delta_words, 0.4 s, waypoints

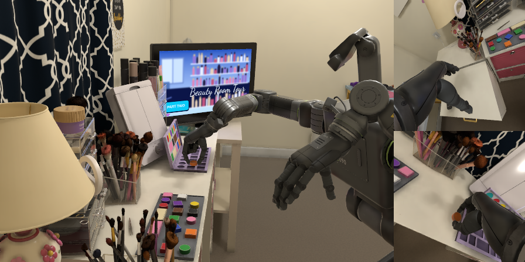R 1 504 1361, -1 100 0, -100 -1 10, 13, tips 15 27 124, 15 66 125, 7 45 64, -10 41 57, -22 41 52. L 226 340 725, 0 100 0, 97 0 24, 96, tips 15 12 123, 21 -106 124, 4 -106 125, -13 -107 122, -28 -104 102. Camera 568, 1 28 96, 100 -3 0

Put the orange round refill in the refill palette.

R left 10 down 1 away 146 tipleft 1 close 13t501505499i500495499m500500500r500500500l501499500 L down 1 tipaway 0
